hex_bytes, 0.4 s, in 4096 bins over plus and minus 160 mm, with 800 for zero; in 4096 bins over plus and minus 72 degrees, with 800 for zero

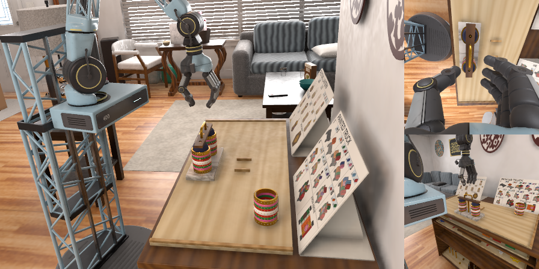R -36 435 1325, 5 100 -1, 98 -6 -20, 48, tips 0 -37 176, 30 35 178, 0 34 178, -30 34 178. Base. Camera 723, -3 40 92, 100 7 0

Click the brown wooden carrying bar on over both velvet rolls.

done
